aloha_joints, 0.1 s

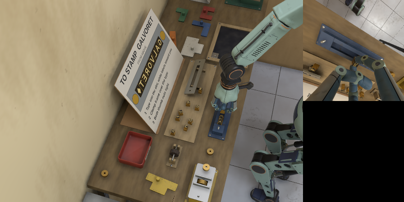R joints -36 15 120 -10 38 -57, 307 237 70, -1 -1 -100, -18 98 -1, 22, tips 0 28 102, 12 6 146, -13 7 147. Torso joints 220. Base. Camera 90 1174 1422, 29 -50 -81, -88 -48 -2
[-0.631, 0.256, 2.095, -0.168, 0.669, -0.999, 0.15, 0.000, 0.028, 0.102, 0.012, 0.006, 0.146, -0.013, 0.007, 0.147, 0.220, 0.000, 0.000, 0.000]

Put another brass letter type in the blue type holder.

[-0.631, 0.262, 2.096, -0.169, 0.661, -0.981, 0.05, 0.000, 0.028, 0.102, 0.004, 0.005, 0.142, -0.006, 0.006, 0.144, 0.220, 0.000, 0.000, 0.000]
